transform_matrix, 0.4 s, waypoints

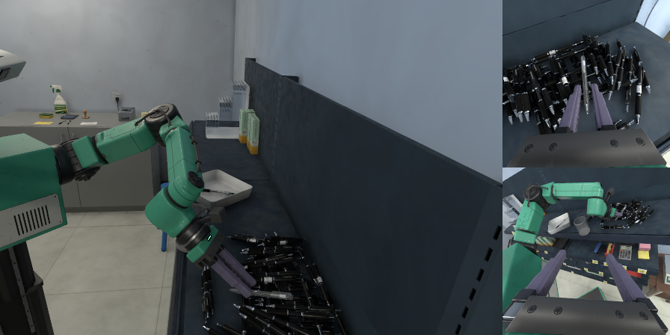R 311 -79 251, 18 85 -50, 82 -41 -39, 80. L 606 248 40, 71 28 -65, 37 -93 0, 20. Camera 897 -178 511, -53 76 -38, 80 59 5
right matrix: 0.536 0.824 0.182 0.311 0.338 -0.407 0.849 -0.079 0.773 -0.394 -0.497 0.251; gripper: 0.080
left matrix: 0.599 0.371 0.709 0.606 0.239 -0.929 0.284 0.248 0.764 0.000 -0.645 0.040; gripper: 0.020

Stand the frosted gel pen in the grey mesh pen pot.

right matrix: 0.535 0.825 0.182 0.310 0.338 -0.407 0.849 -0.079 0.774 -0.393 -0.496 0.251
left matrix: 0.598 0.371 0.711 0.613 0.240 -0.929 0.283 0.252 0.765 0.001 -0.644 0.032
